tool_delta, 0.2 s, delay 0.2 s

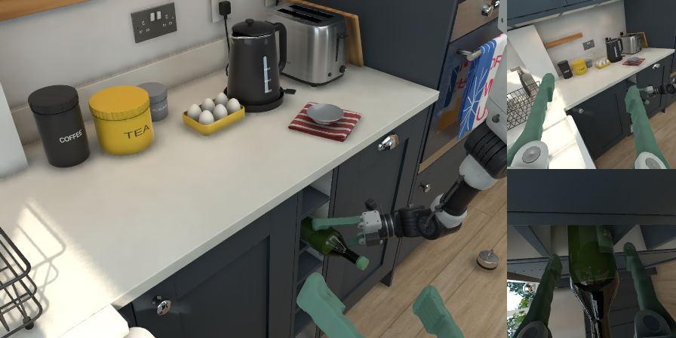R 173 907 956, -98 22 -1, 21 96 20, 109. L 109 359 294, -31 7 95, 87 42 26, 124. Camera 943, 0 58 82, 100 1 0

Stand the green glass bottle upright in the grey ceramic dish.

R500500500500500500460 L500500500
